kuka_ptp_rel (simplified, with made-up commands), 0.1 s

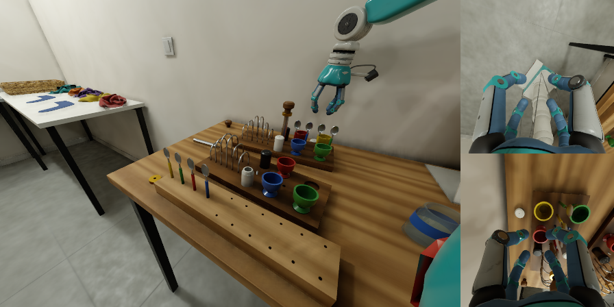R joints 77 100 -98 90 106 -62 -73, 394 -608 154, 8 -2 -100, 28 96 0, 40, tips 0 -27 123, 27 0 123, 0 27 123, -26 0 123. L joints 107 82 -114 127 -82 62 50, 364 316 180, 1 -1 -100, 99 -15 1, 49, tips 0 31 123, 31 0 123, 0 -31 123, -32 0 123. Torso joints 449. Base. Head -36 30. Camera 149 -53 286, 70 -51 -50, -59 -81 0

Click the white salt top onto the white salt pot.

R: PTP_REL {A1 -2.01, A2 -2.52, A3 -1.16, A4 -4.66, A5 2.92, A6 2.08, A7 -3.07}
R: GRIP(40.4)
L: PTP_REL {A1 0.09, A2 0.02, A3 0.04, A4 0.07, A5 0.04, A6 0.08, A7 0.07}
L: GRIP(49.6)
